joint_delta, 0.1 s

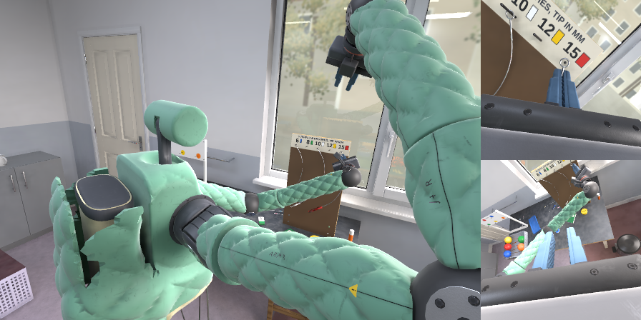R joints 26 113 33 118 139 -73 -151, 413 -359 858, 61 49 -62, 41 -87 -29, 20. L joints 64 -8 -50 78 -55 -97 -94, 941 -125 504, 77 63 14, 51 -72 47, 1. Torso joints 713. Base. Camera -242 -719 856, 62 72 -30, 77 -64 4

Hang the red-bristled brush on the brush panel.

L502501503491503508506499 B500500500
